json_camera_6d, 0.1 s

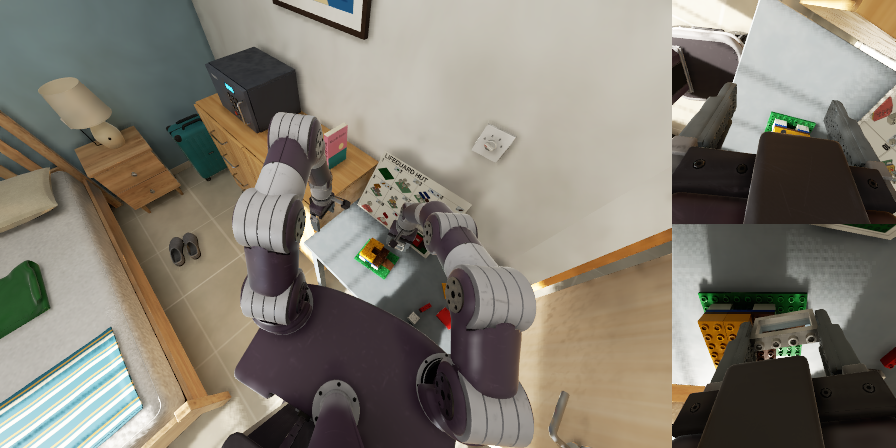R 254 83 932, 0 55 84, 89 37 -25, 63. L -48 -22 878, 0 52 85, 51 -73 45, 94. Base. Camera 936, 0 -53 -85
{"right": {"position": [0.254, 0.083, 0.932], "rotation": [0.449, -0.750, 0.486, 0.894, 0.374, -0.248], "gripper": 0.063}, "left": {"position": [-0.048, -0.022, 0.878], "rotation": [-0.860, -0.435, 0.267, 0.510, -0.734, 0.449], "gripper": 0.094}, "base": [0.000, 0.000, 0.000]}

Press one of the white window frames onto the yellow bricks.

{"right": {"position": [0.206, 0.066, 0.940], "rotation": [0.577, -0.688, 0.441, 0.817, 0.486, -0.311], "gripper": 0.053}, "left": {"position": [-0.048, -0.022, 0.878], "rotation": [-0.860, -0.435, 0.267, 0.510, -0.734, 0.449], "gripper": 0.094}, "base": [0.000, 0.000, 0.000]}
